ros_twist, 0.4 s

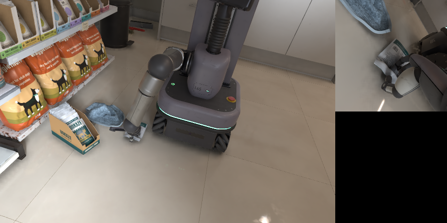R 269 -265 1, 0 0 -100, -100 -6 0, 4, tips 14 29 89, 15 55 90, 5 37 53, -8 35 48. Camera 1085 -10 829, -80 -11 -59, -24 96 16

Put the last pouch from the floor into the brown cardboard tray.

twist: {linear: {x: 0.001, y: -0.001, z: 0.008}, angular: {x: 0.00, y: 0.00, z: 0.00}}
gripper: {position: 0.000}
thumb: {thumb_x: 0.000, thumb_y: 0.006, thumb_z: 0.000}
index: {index_x: -0.001, index_y: -0.003, index_z: -0.001}
middle: {middle_x: 0.000, middle_y: 0.000, middle_z: 0.000}
ring: {ring_x: 0.000, ring_y: 0.000, ring_z: 0.000}
